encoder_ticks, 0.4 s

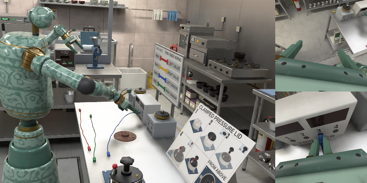R joints 78 35 -100 89 32 -62 -74, 646 -187 57, 81 0 -59, 0 -100 -1, 12. L joints -27 59 75 124 -117 106 -55, 342 478 319, 69 -26 -68, -46 -88 -14, 110. Torso joints 350. Base. Camera 172 -1813 708, 27 92 -29, 96 -26 7
2934,2451,908,3065,2407,1347,1211,12,1743,2716,2899,3465,719,3259,1422,110,350,0,0,2048

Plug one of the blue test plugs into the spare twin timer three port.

2947,2437,890,3036,2402,1370,1214,0,1744,2718,2895,3462,719,3256,1422,110,351,0,0,2048
